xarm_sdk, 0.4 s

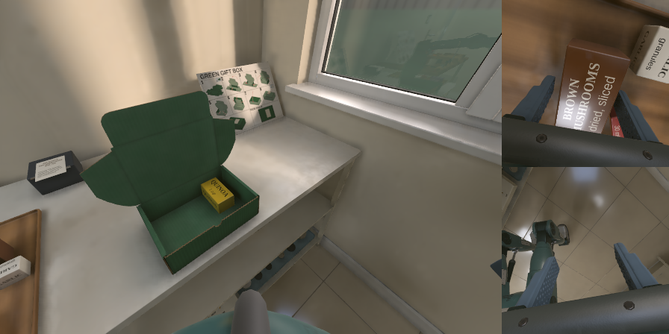R 235 -395 198, -1 0 -100, 0 -100 0, 70. L 315 626 41, 0 0 -100, -75 -67 0, 74. Base. Head 0 39. Camera 115 0 479, 78 0 -63, 0 -100 0
right.set_servo_cartesian([235.3, -395.0, 197.9, -179.9, 0.4, -0.2])
right.set_gripper_position(540)
left.set_servo_cartesian([314.6, 625.5, 41.2, 179.9, 0.3, -48.2])
left.set_gripper_position(571)
base.move(0.0, 0.0, 0.0)
head.move(0.0, 39.0)

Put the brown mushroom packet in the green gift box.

right.set_servo_cartesian([235.1, -395.1, 198.0, -179.9, 0.4, -0.2])
left.set_servo_cartesian([315.2, 625.2, 40.7, 180.3, 0.0, -48.3])
left.set_gripper_position(548)
base.move(0.0, -0.1, 0.0)
head.move(-0.1, 39.0)
